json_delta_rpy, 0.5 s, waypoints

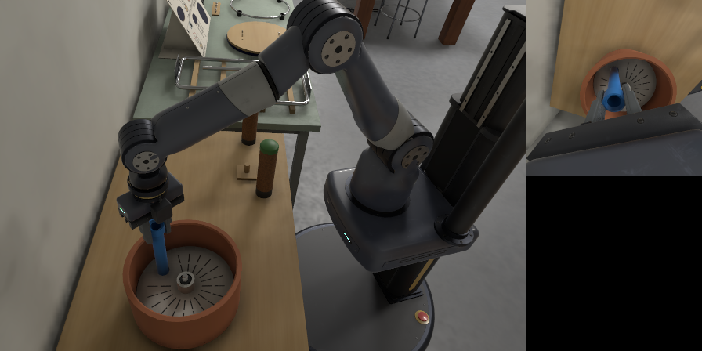R 605 41 189, 0 1 -100, -90 -44 -1, 31. Base. Camera 591 545 839, -26 -66 -70, -95 29 8

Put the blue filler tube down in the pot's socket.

{"arm": {"position": {"x": -0.2, "y": 0.0, "z": -12.3}, "rotation": {"roll": -0.5, "pitch": 0.3, "yaw": 0.0}, "grip": 0.00}, "base": {"forward": -0.1, "left": -0.1, "turn_left": 0.0}}
